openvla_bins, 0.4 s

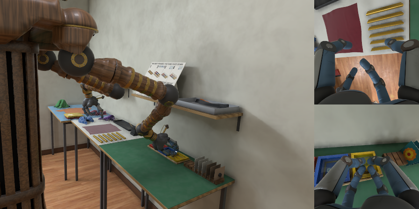R 121 318 1462, 77 55 34, -9 61 -79, 16, tips 0 -18 179, 17 -1 178, -1 17 178, -17 0 178. L -539 92 1802, 7 87 48, 94 11 -33, 123, tips 0 83 179, 70 0 179, 0 -60 179, 13 0 156. Base. Camera 627, 5 -98 -17

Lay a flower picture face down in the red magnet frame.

123 126 125 128 128 128 21 128 128 128 128 128 128 128 128 128 128 128 128 128 128 128 128 128 128 161 128 128 128 128 128 128 128 128 128 128 128 128 128 128 128
